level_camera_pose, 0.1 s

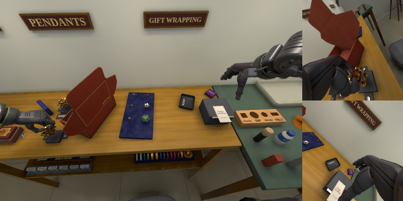R 275 310 332, 0 100 0, -9 0 100, 81, tips 13 -10 103, 18 89 104, 3 90 105, -11 90 102, -24 88 86. L -439 499 270, 0 100 0, -88 0 -47, 5, tips 15 -26 91, 15 -51 93, 5 -37 62, -9 -34 55, -18 -32 49. Base. Camera 567, 0 76 65, 100 0 0
R569577333500600500491500600081t500500500i500500500m500500500r500500500l500500500 L390625318500600500412500453005t500500500i500500500m500500500r500500500l500500500 B500500500

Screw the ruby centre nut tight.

L390625318500600500403500475000t501493496i502508494m500500499r500500499l501500499
